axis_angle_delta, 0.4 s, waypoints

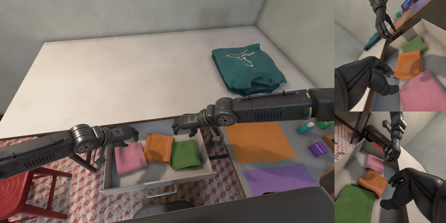R 396 -119 842, 3 10 -99, 34 93 10, 44, tips 12 11 104, 18 68 105, 3 68 105, -11 68 102, -23 69 92. L 411 97 804, 8 -14 -99, -40 90 -17, 29, tips 13 -18 105, 17 -60 105, 4 -60 105, -11 -60 102, -23 -62 92. Base. Head -9 54. Camera 126 -11 1393, 57 -9 -81, -15 -99 0

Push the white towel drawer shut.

right position: 0.0 0.1 0.0; gripper: 4.4; thumb: 0.0 0.0 0.0; index: 0.0 0.0 0.0; middle: 0.0 0.0 0.0; ring: 0.0 0.0 0.0; little: 0.0 0.0 0.0
left position: -1.6 -0.2 2.3; rotation: -0.50 -0.18 0.84 16.8; gripper: 1.4; thumb: 0.0 -0.8 0.0; index: 0.0 0.8 0.0; middle: 0.0 0.8 0.0; ring: 0.0 1.0 0.0; little: 0.0 0.8 0.0
base: 0.0 0.0 0.0
